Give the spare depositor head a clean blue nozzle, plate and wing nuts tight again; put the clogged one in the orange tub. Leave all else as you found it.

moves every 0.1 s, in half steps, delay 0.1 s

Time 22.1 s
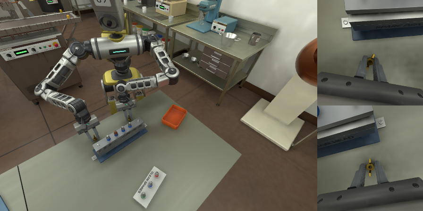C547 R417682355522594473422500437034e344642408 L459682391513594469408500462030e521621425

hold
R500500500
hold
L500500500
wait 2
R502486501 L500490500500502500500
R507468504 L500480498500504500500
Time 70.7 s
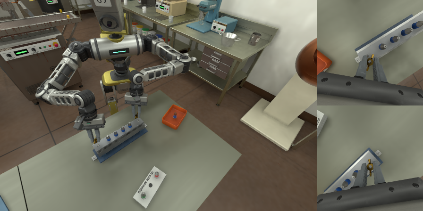C547 R430655337504594467401500486016e367627385 L474655374496594467400499509016e535606433

L503508495500502500500
hold
R500500500
hold
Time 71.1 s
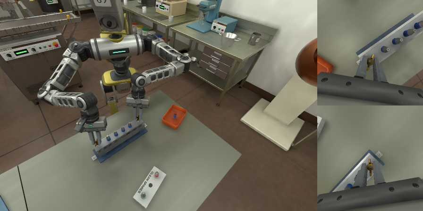C547 R431656335503594466401499490016e368627385 L475656372496594467401500512016e536607433

hold
R500502500
R500504500 L500502502
R500506500 L500508502
R500510500 L500512500
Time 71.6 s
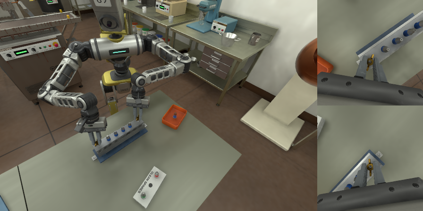C547 R431657335503594466401499489016e368628385 L475657373496594467401500512016e536607433

R500514500 L500512500
R500514500 L500514502
R500510500 L500512502
R500506500500502500500 L500508500500502500500
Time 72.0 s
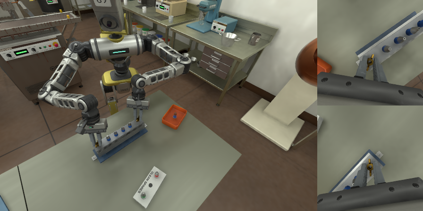C547 R431660335503594466401499489016e368629386 L475660373496594466401500512016e536609434

R500504500500516500500 L500504500500516500500
R500504500500530500500 L500504500500530500500
R500504500500536500500 L500504500500538500500
R500504500500536500500 L500504500500536500500e508496506
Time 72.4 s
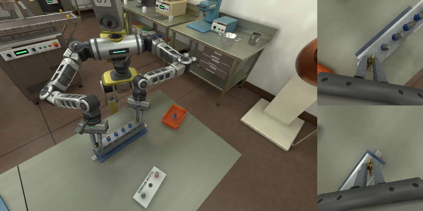C547 R431660335498594466400499504016e370629385 L475660373491594467404500527016e537609434

R500504500502524500500 L500504500500522500500
hold
hold
R500504500500500500536 L500504500500502500536
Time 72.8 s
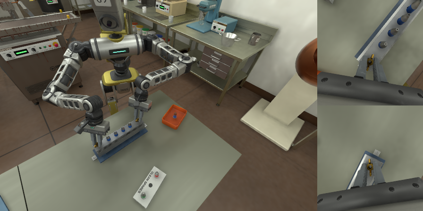C547 R431660335493594466402499518016e373629385 L475660373486594469408500540016e538609436

hold
hold
hold
R498498499500498500500 L503498503500498500500
